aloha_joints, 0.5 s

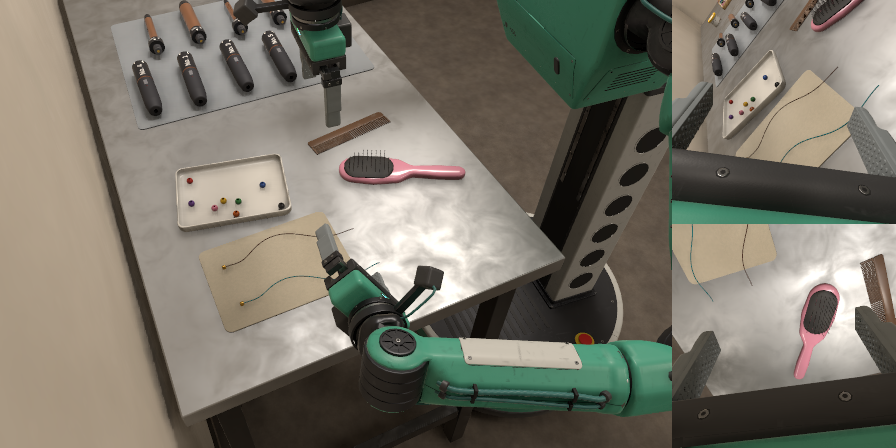R joints 94 11 -78 93 -86 102 -97, 534 53 249, 0 0 -100, 0 -100 0, 110. L joints 34 54 -32 90 133 -79 43, 561 270 129, -9 -96 -27, -53 28 -80, 110. Torso joints 641. Base. Camera 716 741 789, -18 -62 -76, -95 31 -3
[0.593, 0.942, -0.567, 1.569, 2.321, -1.383, 0.755, 1.00, 1.638, 0.187, -1.368, 1.622, -1.495, 1.782, -1.692, 1.00, 0.641, 0.000, 0.000, 0.000]

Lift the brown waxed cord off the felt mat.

[0.696, 0.761, -0.732, 1.423, 2.451, -1.277, 0.791, 1.00, 1.636, 0.186, -1.369, 1.623, -1.496, 1.781, -1.690, 1.00, 0.642, 0.000, 0.000, 0.000]
